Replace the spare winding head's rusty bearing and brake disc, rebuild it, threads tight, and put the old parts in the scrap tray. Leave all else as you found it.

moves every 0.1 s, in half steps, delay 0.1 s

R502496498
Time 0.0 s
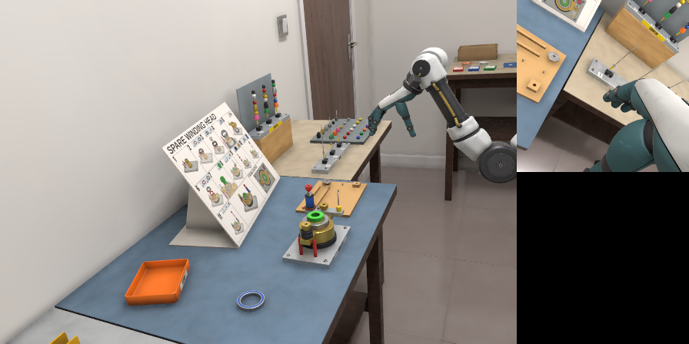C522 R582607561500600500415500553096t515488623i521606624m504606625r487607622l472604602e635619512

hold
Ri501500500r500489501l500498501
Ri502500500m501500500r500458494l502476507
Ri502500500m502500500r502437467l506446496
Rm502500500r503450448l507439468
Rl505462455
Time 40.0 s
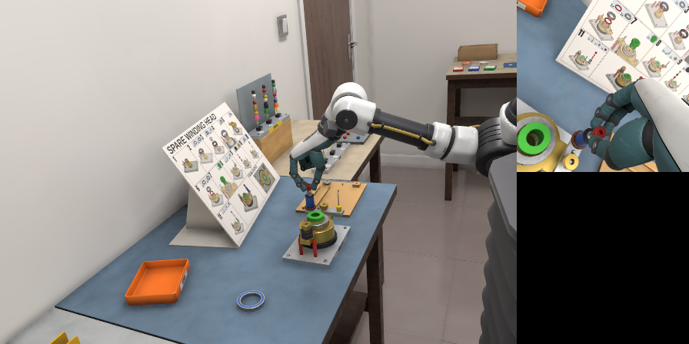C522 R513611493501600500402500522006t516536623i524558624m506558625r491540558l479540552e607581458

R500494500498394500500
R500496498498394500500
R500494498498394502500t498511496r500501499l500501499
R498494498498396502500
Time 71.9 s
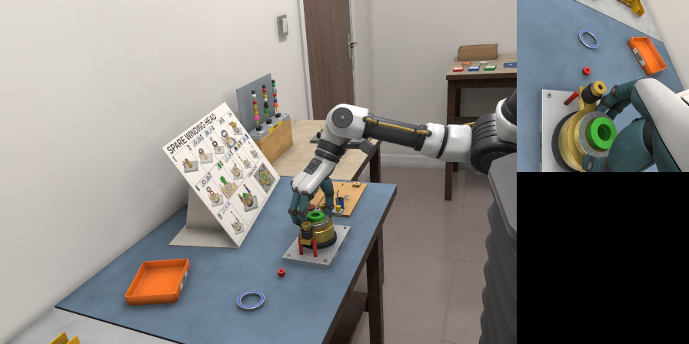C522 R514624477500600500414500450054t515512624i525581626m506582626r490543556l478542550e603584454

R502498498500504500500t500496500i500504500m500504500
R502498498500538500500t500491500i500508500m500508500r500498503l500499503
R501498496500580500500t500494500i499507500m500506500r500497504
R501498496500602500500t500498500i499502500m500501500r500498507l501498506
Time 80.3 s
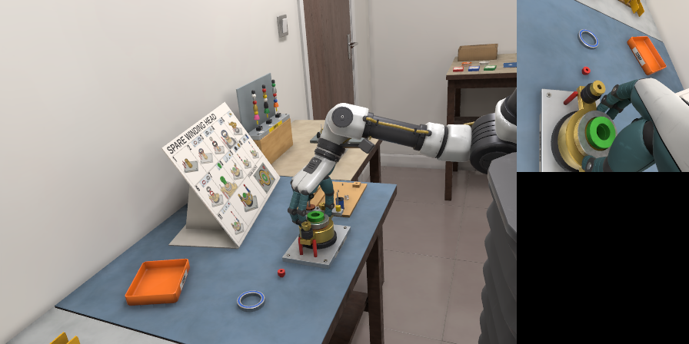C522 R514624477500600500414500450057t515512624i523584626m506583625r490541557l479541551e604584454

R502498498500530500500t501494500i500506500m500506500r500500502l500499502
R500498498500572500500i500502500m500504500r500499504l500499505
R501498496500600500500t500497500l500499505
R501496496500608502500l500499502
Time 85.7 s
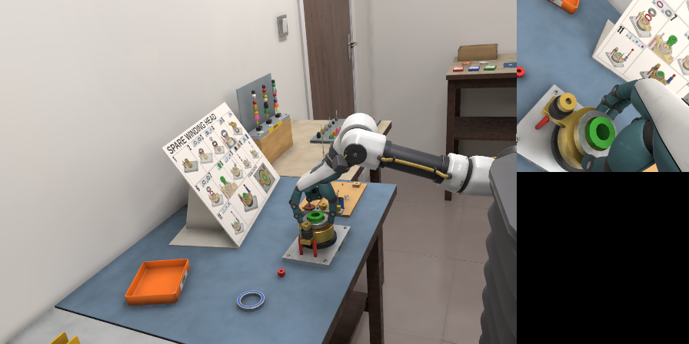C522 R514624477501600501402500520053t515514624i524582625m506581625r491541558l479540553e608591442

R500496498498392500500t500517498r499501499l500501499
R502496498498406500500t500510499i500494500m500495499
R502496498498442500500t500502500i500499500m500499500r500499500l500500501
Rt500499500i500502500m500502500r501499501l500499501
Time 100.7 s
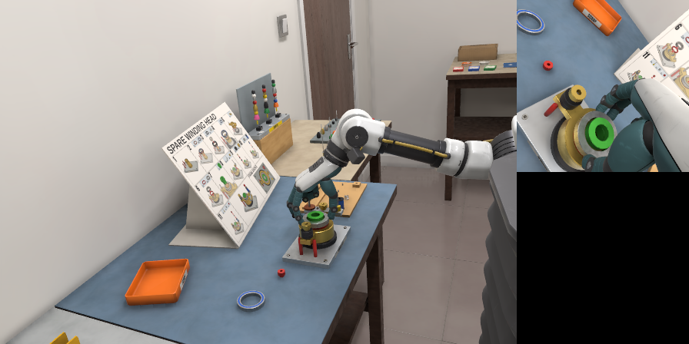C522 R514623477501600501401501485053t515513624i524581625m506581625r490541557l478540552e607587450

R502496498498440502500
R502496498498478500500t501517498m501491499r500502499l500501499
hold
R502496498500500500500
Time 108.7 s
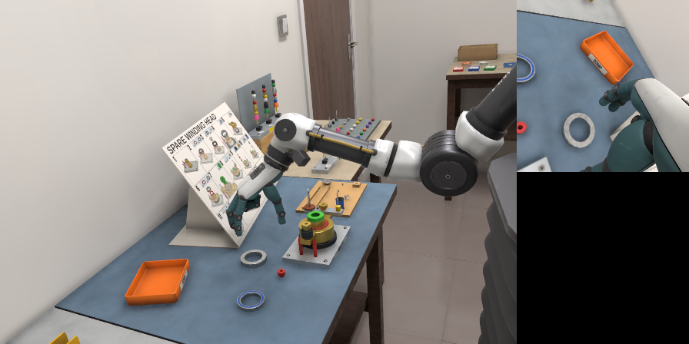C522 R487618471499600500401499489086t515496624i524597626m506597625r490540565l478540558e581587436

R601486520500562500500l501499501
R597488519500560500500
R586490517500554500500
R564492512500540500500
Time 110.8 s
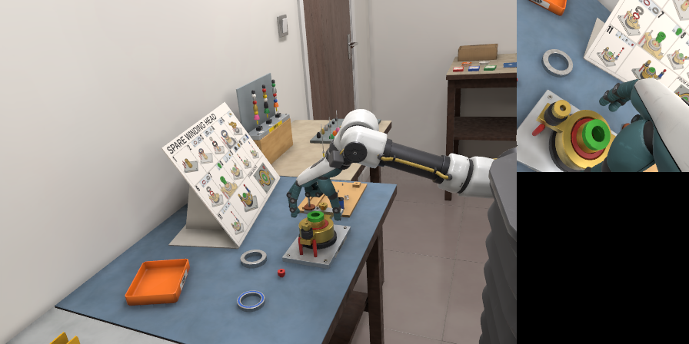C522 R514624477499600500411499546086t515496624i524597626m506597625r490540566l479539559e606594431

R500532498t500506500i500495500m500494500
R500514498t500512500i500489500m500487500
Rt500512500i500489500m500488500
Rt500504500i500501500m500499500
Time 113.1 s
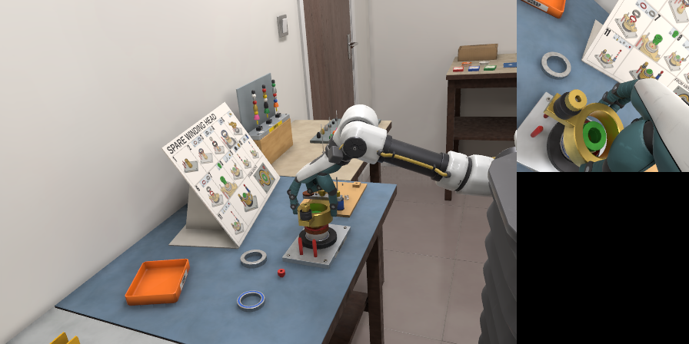C522 R514614477499600500411499546072t515504625i524591626m506591626r490542556l478542551e604593434

R484436512
R472464523
R460496532
R451520536
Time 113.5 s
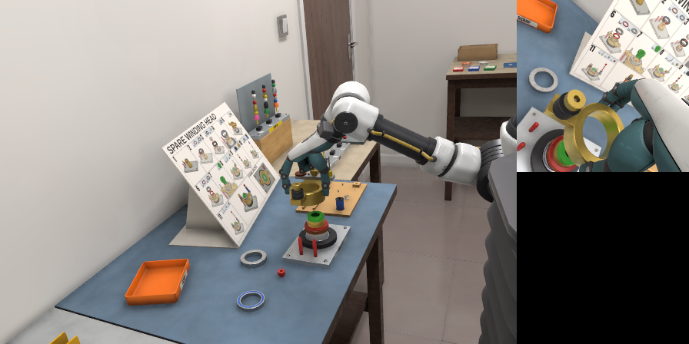C522 R509607481499600500411500546072t515504625i524590626m506591626r490542556l478542551e597591439

R447534539
R450538540502500502500
R450540540
R450540540
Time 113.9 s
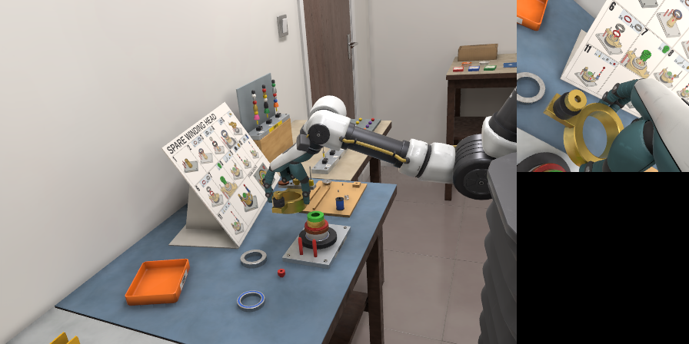C522 R498617490500600500411500546072t514504625i524590626m506591626r490542556l478542551e587587441

R450542540
R458546532
R470552521
R486548509
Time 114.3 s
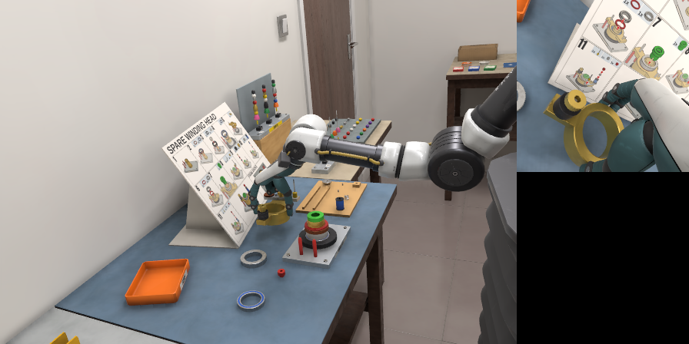C522 R489629498500600500411500546072t514504625i524590626m506591626r490542556l478542551e577583442

R495534503
R500520500
R502510498
R502502498
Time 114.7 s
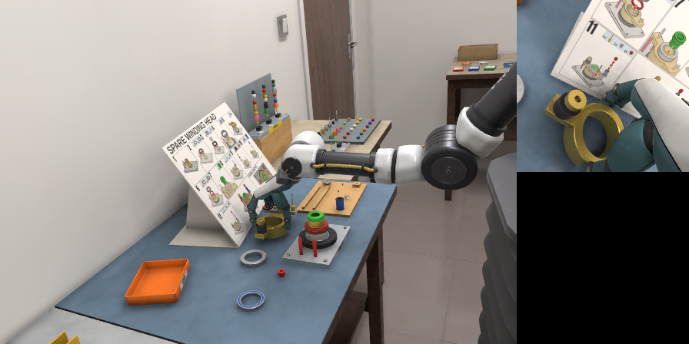C522 R488636498499600500411499546072t514504625i524590626m506591626r490542556l478542551e576582441

R502498498
Rt504547490r500501500
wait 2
R502492498
hold
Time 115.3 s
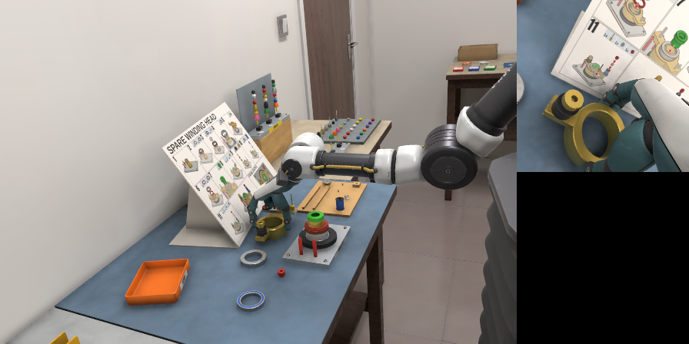C522 R488636499499600501411499546072t514504625i524590626m506591625r490543556l478542551e575582442

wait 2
R502496498t502529497i498486500m500485498
Rt500505500i500498500m500497500
Rt500498500i500502500m500502500
Rt500497500i500504500m500504500
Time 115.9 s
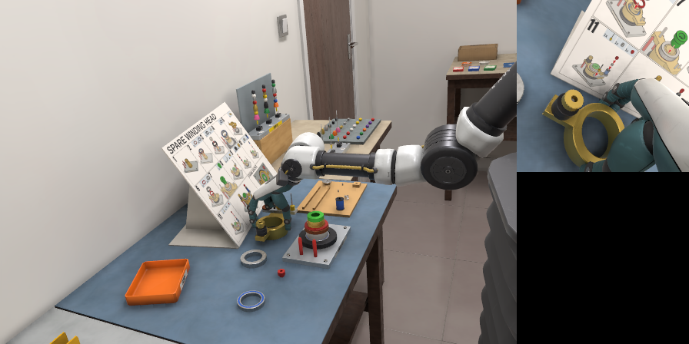C522 R488636499499600501411499546074t514503625i524591625m506592626r490543556l478542551e575582442

Rt500492500i500507500m500507500r500499501l500499501
Rt500493500m500506500r500498504
R502498498t501496500i499502500m500502500l501498505
Rt501500500r500499507l501499503
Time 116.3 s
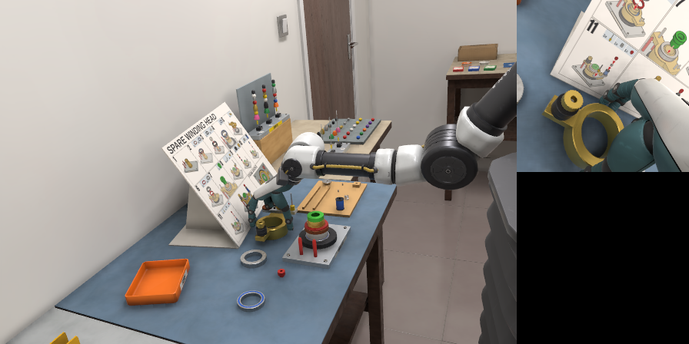C522 R488636499499600501411499546089t514495625i525599625m506599626r490541558l478541552e575582442

R502494498l501499506
R503484495t500501500r500500504
R503468495r500500502l500499504
R502440498r500500502
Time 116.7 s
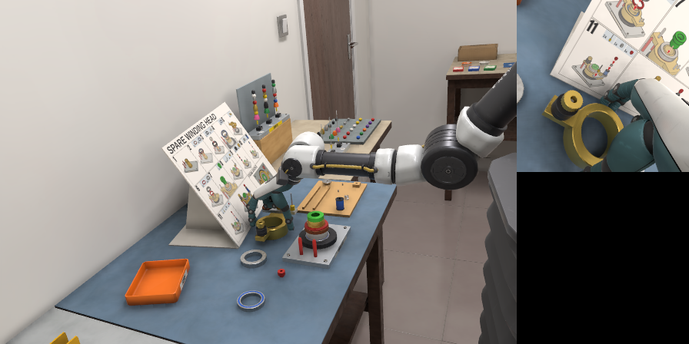C522 R488634498499600501411499546087t515496625i524598626m506598626r490541565l479540558e576582442

R503418497
R510406492
R524418478t500509500i500491500m500491500
R545446461500498500500t500511500i500489500m500489500
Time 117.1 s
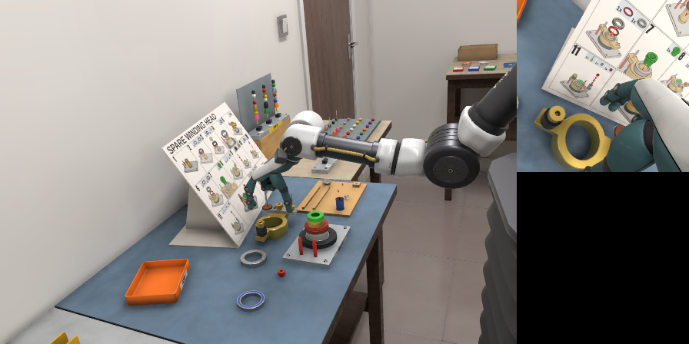C522 R489618497499600501411498546086t515496625i524597626m506598626r490541566l478539559e579583443

R562474447t500510500i500489500m500489500
R574498438500498498500t500502500i500499500m500498500
R578508435498496498500t500516499i500493500m500492499r500500498l500500499
R572512439t500501500i500499500m500498500r500499500l501500500
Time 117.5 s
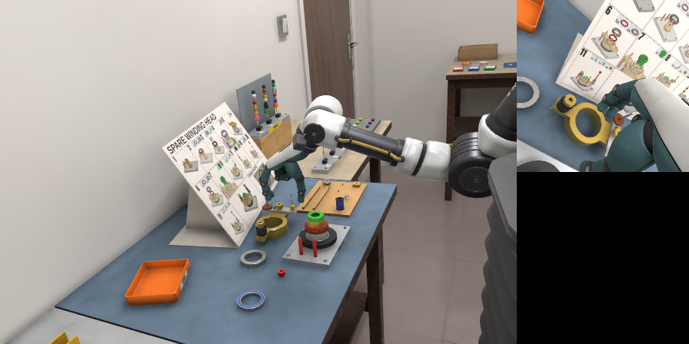C522 R502615487499600501411499545065t515507625i524587626m506587626r490541566l478539559e594590439

R562512447t501518498i499490499m500489498r500500498l501500499
R545508461t500495500i500501500m500502500r500500501l500500501
R525504476
R510500490l500500501
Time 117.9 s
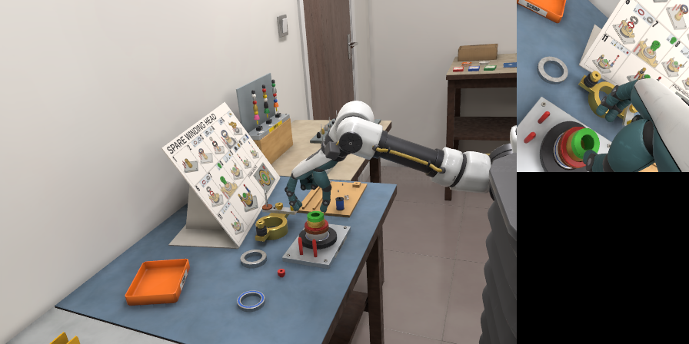C522 R514617477499600500410499544050t515516624i523581626m506581625r490540565l479539559e605593434

hold
hold
R498508500
R500522500500498500500
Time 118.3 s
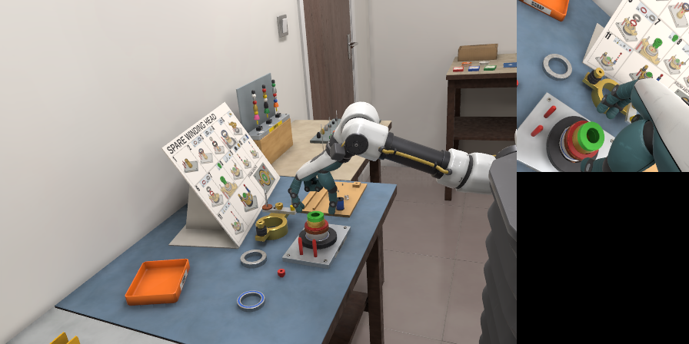C522 R514617476499600500410499544060t515510625i523584626m506584625r490540566l479539560e605594434

R500536498
R500542498
R500536498
R502524498t500506500i500495500m500494500
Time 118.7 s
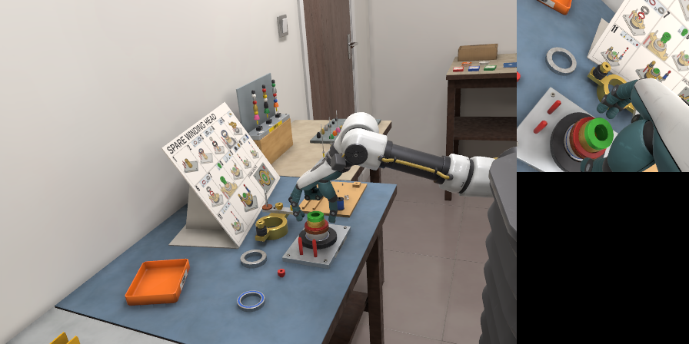C522 R514625477499600500410499543060t515510625i523584626m506585625r490540566l479539560e607594432

Ri500489500m500489500
R500500498
Rt500501500i500500499m500501500
R502498498t500507499i500500499m500500499r500500499l500500499
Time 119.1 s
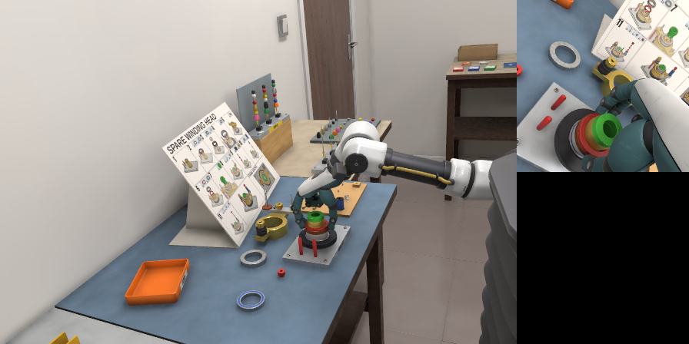C522 R514627477499600500410499543051t515512625i524578626m506578626r490540566l479539560e607594432

Rt501511499i500499499m500498499r500500497l501500497
Rt500509499i500497500
Rt500509499i499494500m500495499r500500497l501500497
Rm500494499r500500497l501500497
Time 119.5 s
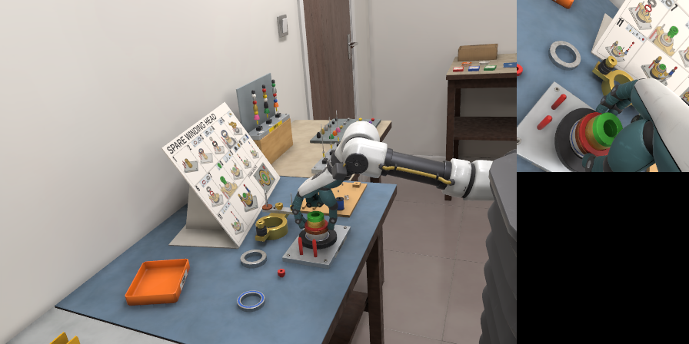C522 R514627477499600500410499543051t515515624i524580625m506580625r490540563l479539557e607594432

Rr500500497
R500496498m500495499r500500497l500500498
R500492498t501509499r500500497l500500498
R500482498
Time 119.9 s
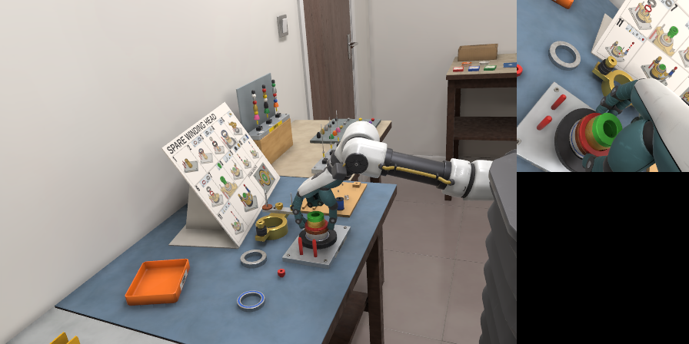C522 R514627477499600500410499543050t515514624i523579626m506579625r491540560l479539554e607594432

R500472498
R500454500r499501498l500501499
R502432500
R508432508
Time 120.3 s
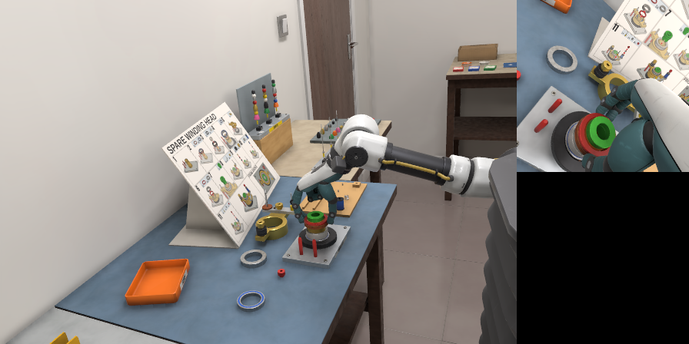C522 R514620477499600500410499543048t515515624i523579626m506578625r490540558l479540552e606593435

R517454523500498500500r500501499l500501499
R531482544500496500500
R542506568500494498500
R542520585500494500500r500502499l500501499
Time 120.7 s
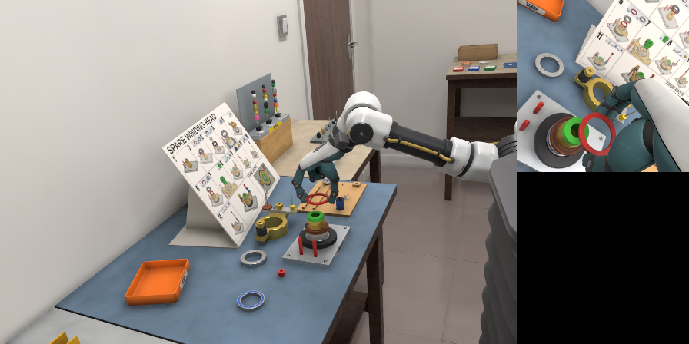C522 R519613484499600500409499542048t515515624i523579626m506578625r490541557l478541551e614588448

R532524597500492500500
R517524601500492500500
R501524604500492500500
R484524602502492502500
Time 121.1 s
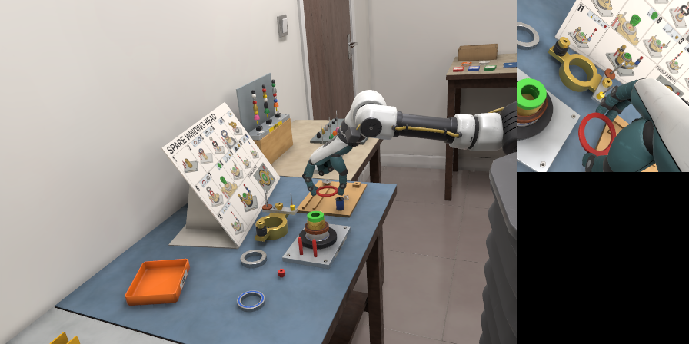C522 R525619504500600500407500536048t515515624i523579626m506578625r490543556l478542550e619577463

R471522599502492502500
R468520583502494500500
R469520562502496500500
R477522536
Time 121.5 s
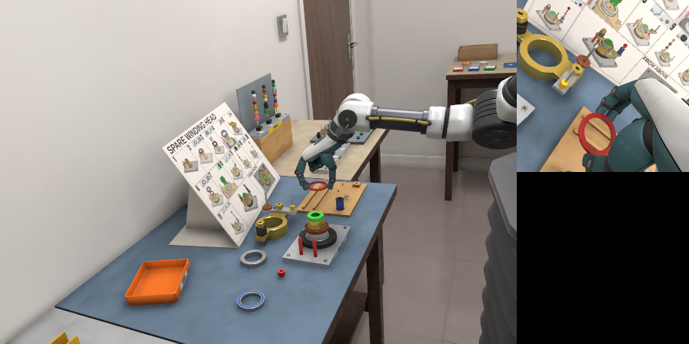C522 R520624524499600500405499532048t515515624i523579626m506578625r490543556l478542550e603574466

R489526515500498500500
R498520500
R502508498
hold
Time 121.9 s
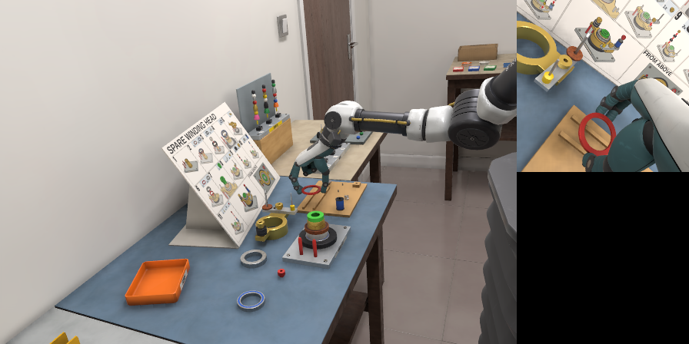C522 R518629527499600499405500531048t515515624i523579626m506578625r490543556l478542550e598574466

hold
hold
hold
R501496496
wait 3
R499506496
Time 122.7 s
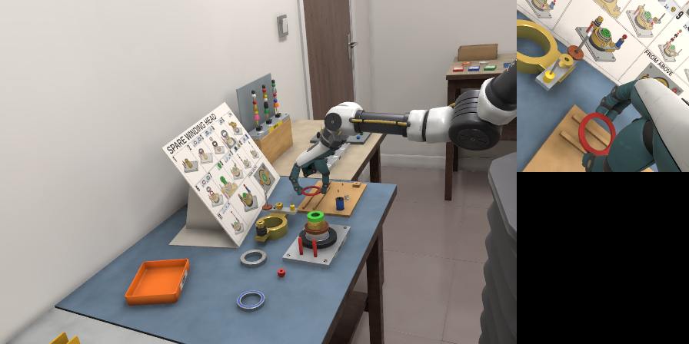C522 R518629527499600500405500531048t515515624i523579626m506578625r490543556l478542550e598574466

R499518494502500502500
R499526494t499508499
R501526496
R502520498
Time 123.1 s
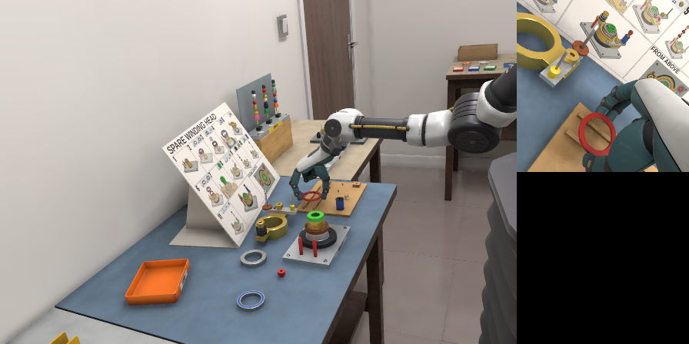C522 R517634527499600501405499531048t515515624i523579626m506578625r490543556l478542550e597575464

R502514498
hold
hold
hold
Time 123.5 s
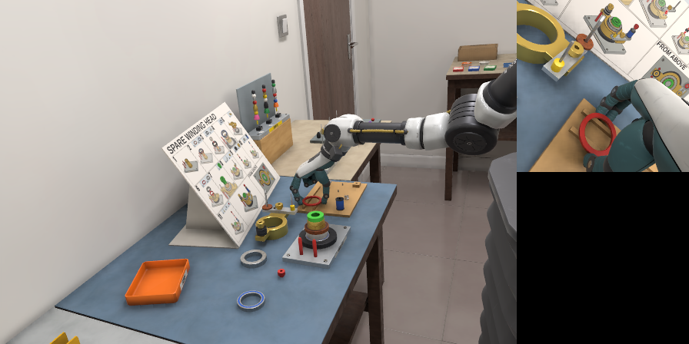C522 R517637527499600501405499531048t514515624i523579626m506578625r490543556l478542550e596575464

Rt501504500i500498500m500498500
R502498498t501500500i500499500m500499500
Rt500498500i500502500m500502500
R501494496t499496500i500504500m500504500
R501482496t499496500i500505500m500505500
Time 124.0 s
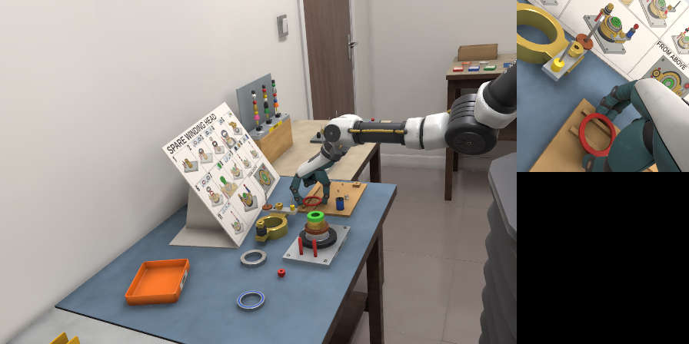C522 R517637527499600501405499531053t515513624i524581626m506581625r490543556l478542550e596576463

R501464496t500496500r500499501l500499501
R500432492500502500500r500499502l501497503
R499410480500504500500i500501500m500501500r500498506l500499504
R499414451500508500500m500501500r500499504l500499503
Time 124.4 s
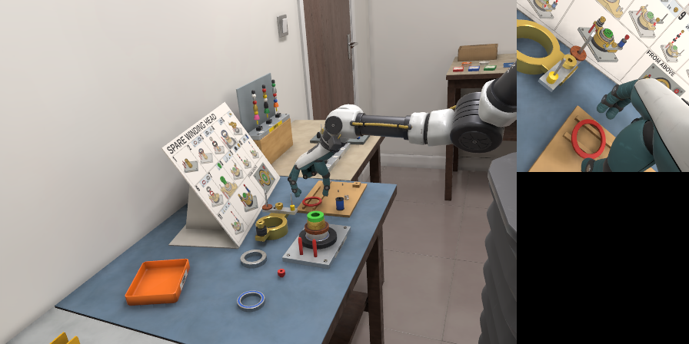C522 R517625525499600501405499532060t514509624i524584626m506584625r490541559l478540553e601575465

R498436418500514500500r500497504l501500505
R497464394500520500500r500498503l501499504
R494484384500522498500r500499503l501500504
R493496379498522498500l500500502
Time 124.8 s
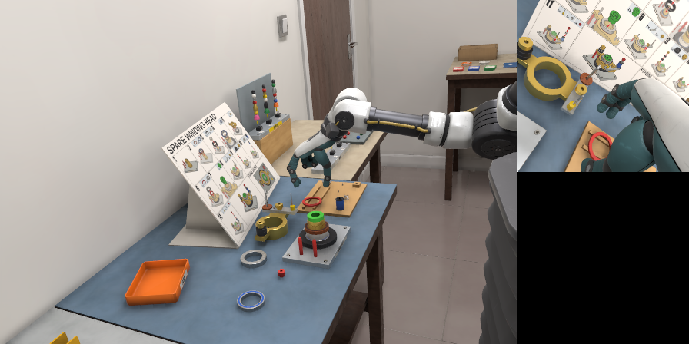C522 R516617506499600501410499544061t514509624i524585626m507585625r490539564l479539558e608582457

R492498383498522500500r500501501
R495498388500522500500r500501501
R495498395500520500500r500501501
R496496421500514500500r500500502
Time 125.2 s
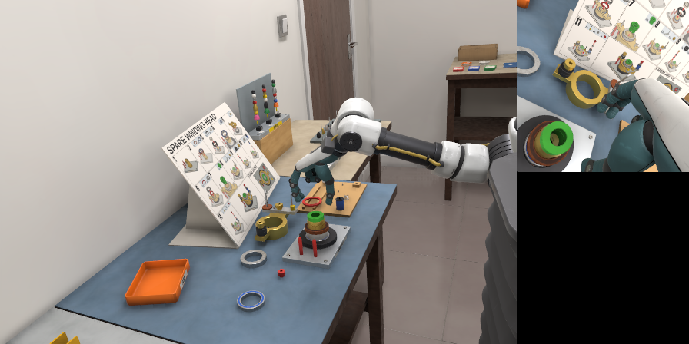C522 R515617483499600501418498557061t515509624i524585626m507585625r490540565l479539559e604593436

R497498449500508498500
R499498478500504498500
hold
hold
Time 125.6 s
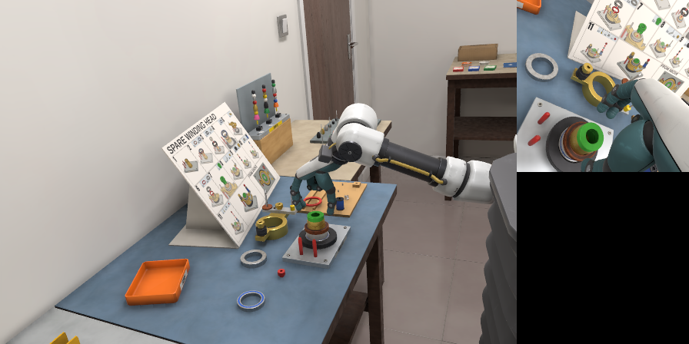C522 R514617476499600501421499561061t515509624i524585626m507585625r490540566l479539559e602595428

hold
hold
R501510496
R501524496
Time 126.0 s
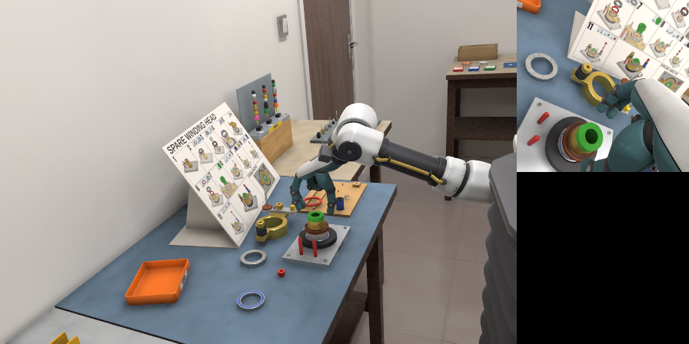C522 R514617476499600501420499561061t515509624i524585626m507585625r490540566l479539559e602595428

R502542498
R500550498
R500540498
R500526498t500505500i500495500m500494500
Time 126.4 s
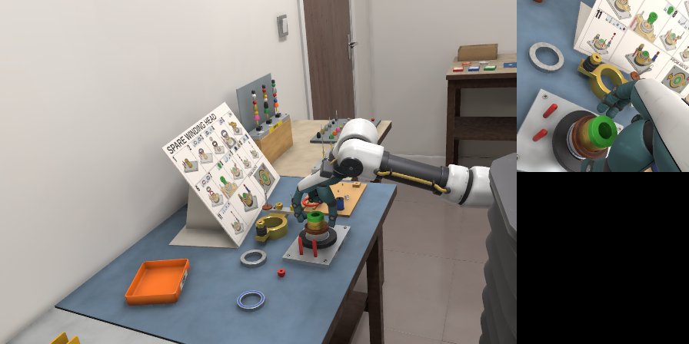C522 R514627476499600501420499561061t515509624i524585626m507585625r490540566l479539559e604595426

Ri500490500m500490500
Rt500505500m500495500
Rt500504500i500501500m500501500
Rt501503500i500499500m500499500r500500499
R501498496t501507499i499496499m500496499r500501498l500500499
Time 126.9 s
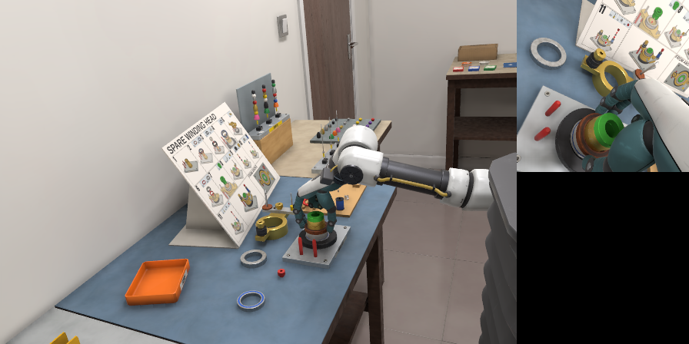C522 R514628477499600501420499561052t515513624i524580626m506580625r490540566l479539559e604596426

Rt501510499i499492499m500493499r500500497l501500497
Rt501510499m500493499r500500497
Rr500500497l501501497
Rr500500497
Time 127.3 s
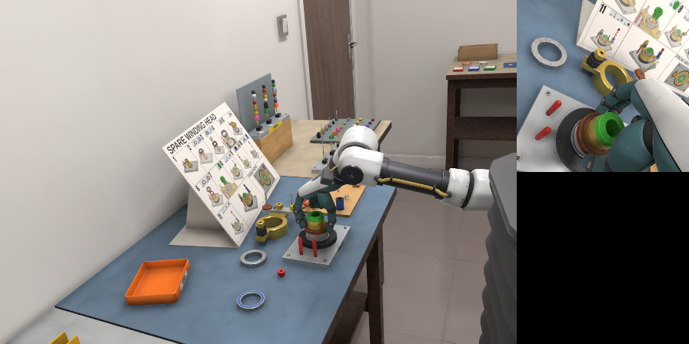C522 R514628476499600501420499561050t515514624i524580625m506579625r491540563l479539557e604596426

R502496498r500500497l500500498
R502492498r499500497l500500498
R502484498
R502476498t500510499r500501497l500501498
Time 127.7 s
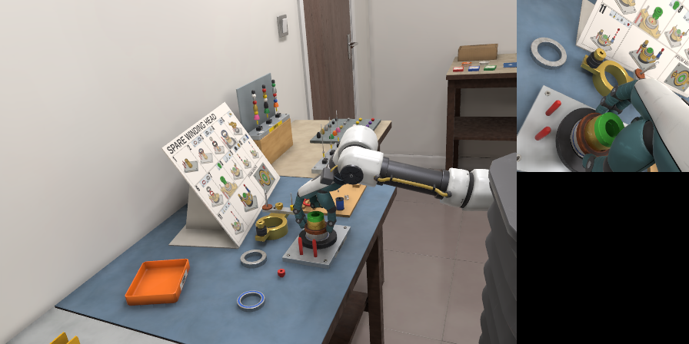C522 R514628476499600501420499561050t515515624i524580625m506579625r490540560l479540554e604595426

R502458498
R501438496
R497428503500504500500r499501499l500501499
R489432517500510500500
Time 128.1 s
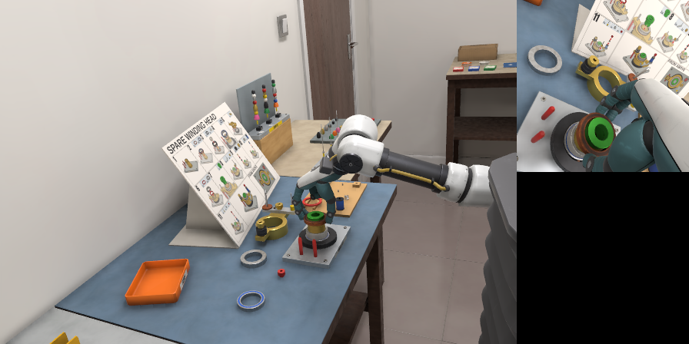C522 R514619476499600501421499561050t515515624i524579625m506579626r490541557l479541552e601595428

R483442533500518500500
R475448545500526500500r500501499l500500499
R475458545500528500500
R481470533502522500500
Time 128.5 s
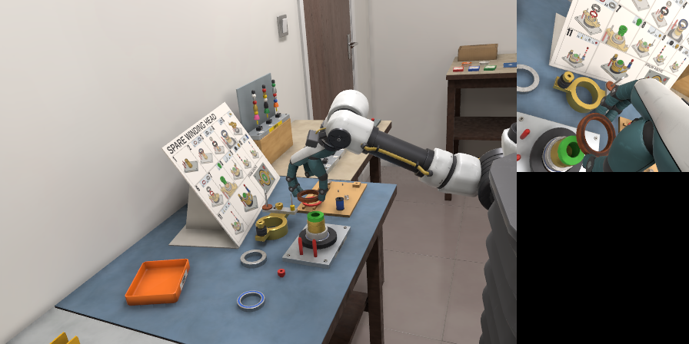C522 R511608484499600500430499572050t515514624i524579625m506579626r490542556l478542551e592591434

R489482517502512500500
hold
hold
R502496498
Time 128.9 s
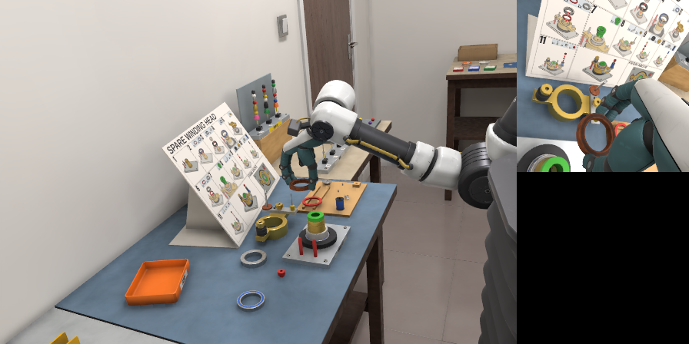C522 R508605487499600501436499577050t515514624i524579625m506579626r490542556l478542551e589590435

hold
B500500501
B502499508
B505499522
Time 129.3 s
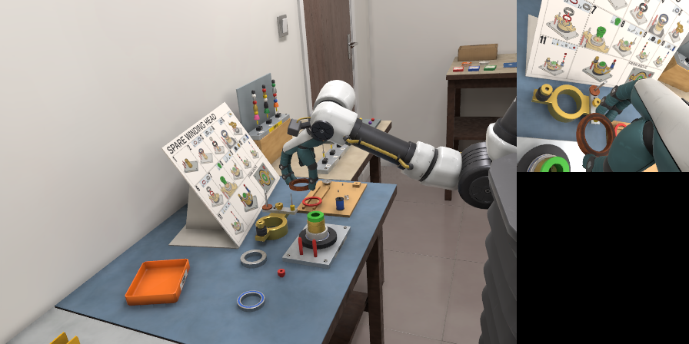C522 R507605487499600501435499576050t515514624i524579625m506579626r490542556l478542551e588590435

B509498537
B512497550
B515496561
B516496568
